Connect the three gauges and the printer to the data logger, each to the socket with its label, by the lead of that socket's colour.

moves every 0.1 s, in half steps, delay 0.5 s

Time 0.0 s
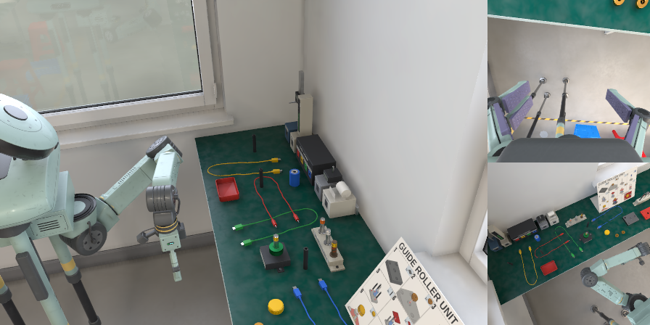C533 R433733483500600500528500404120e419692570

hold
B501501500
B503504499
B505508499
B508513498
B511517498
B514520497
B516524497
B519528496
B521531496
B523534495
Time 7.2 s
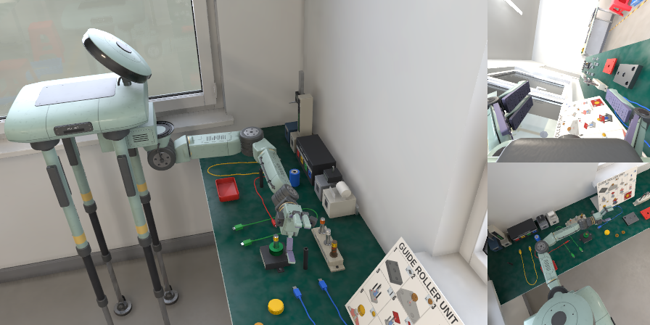C533 R525721483510495401469595492120e493721630

R519564538536448575500
R524552547535442571500
R522540554534438567500
R512530557534436561500
R502518556533438555500
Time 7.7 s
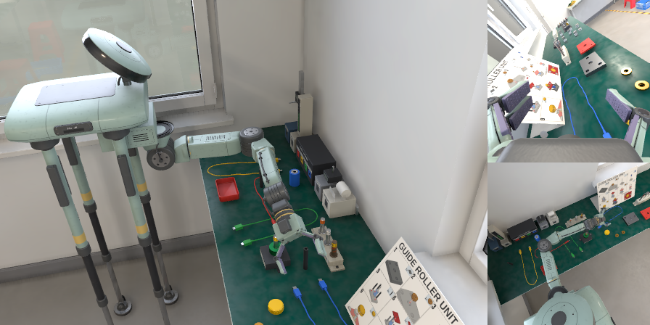C533 R527741482526543413412547497120e493718624

R498508557532438551500
R498498557530436545500e490482459
R501490552527436536500
R507484546525438528500
R512478542523440522500
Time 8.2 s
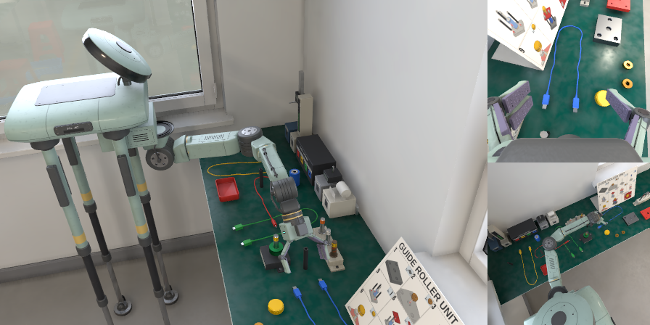C533 R532753495522581446412494454120e492711614

R513478536520444517500
R511476530516452512500
R510478528514456511500
R507478523513462509500
R504480520510466507500
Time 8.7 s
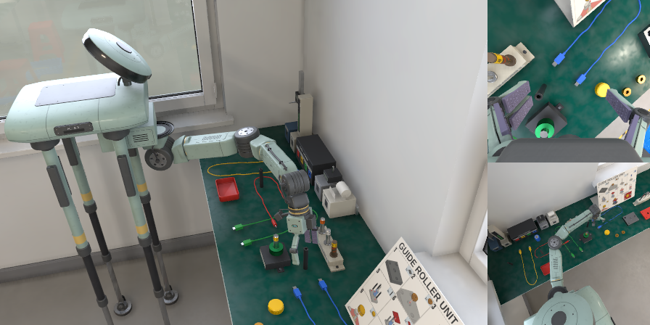C533 R532752508509597477457484411120e490706604

R501484516507472504500
R500488513507480502500
R500492508505486503500
R501494504502492501500
hold
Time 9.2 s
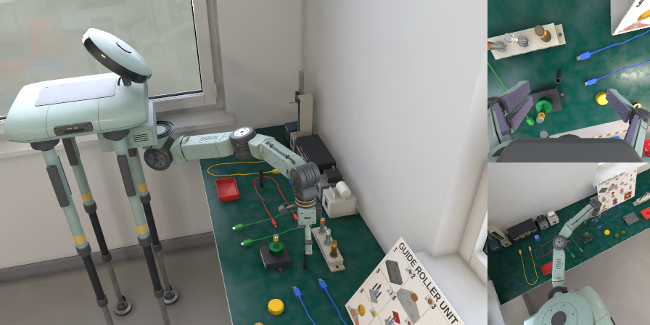C533 R534747517503600494501494400120e487702596

hold
R500500500500500500500
hold
R500500500500500500460
R500504500501500502460
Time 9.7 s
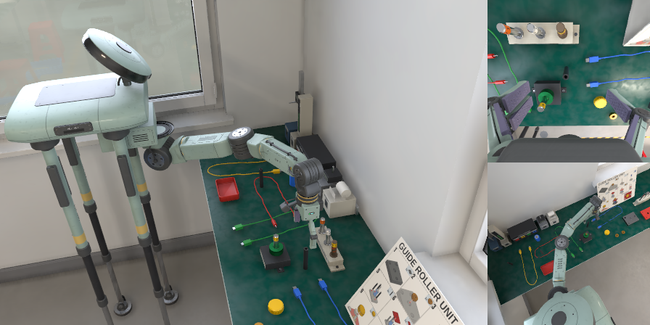C533 R534743519500600500518500402120e486700594

R500508500501500502460
R500512500500500500460
R500512500500500500460
R501512502500500500460
R500514500500500500460
R500512500500498500460
R500512500500498500460
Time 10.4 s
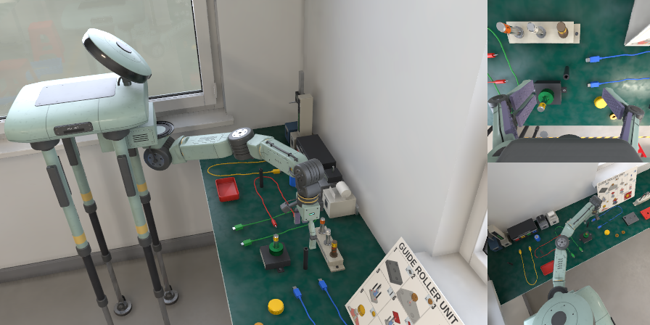C533 R534744519499600500519500402107e486701593

R500512500500500500468
R500512500
R500512500
R500512500
R500512500
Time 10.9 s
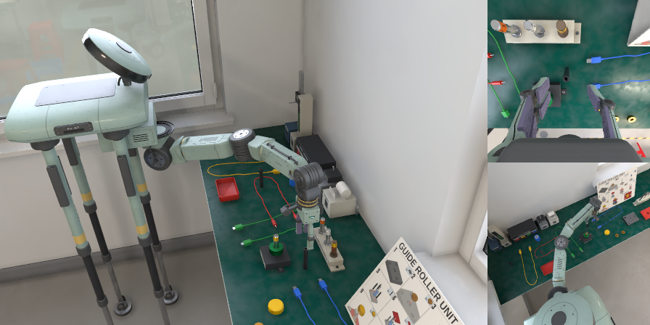C533 R534748520500600500519500402061e487702594

R500512500
hold
hold
R500500500
hold
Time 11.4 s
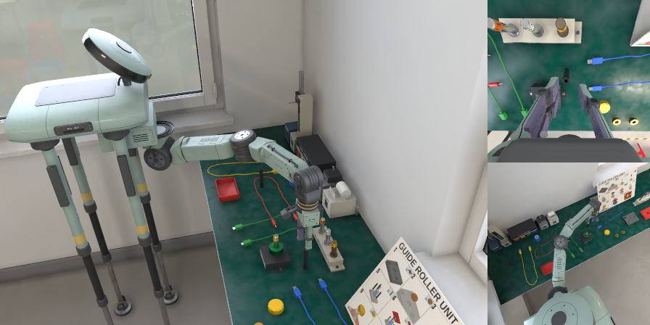C533 R534751520500600500519500402034e487704595

hold
R497512503
R496528507
R496542509e509514522
R498546507e508516519
R499542502e505518511
R500532500e502514508
R500518500
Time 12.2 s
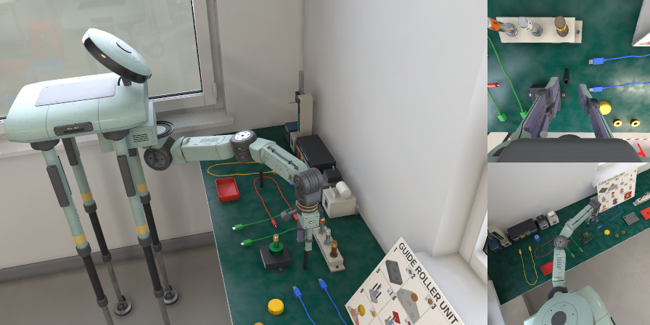C533 R534753520500600500519500402034e488705596

hold
hold
hold
R500500500500500500475
hold
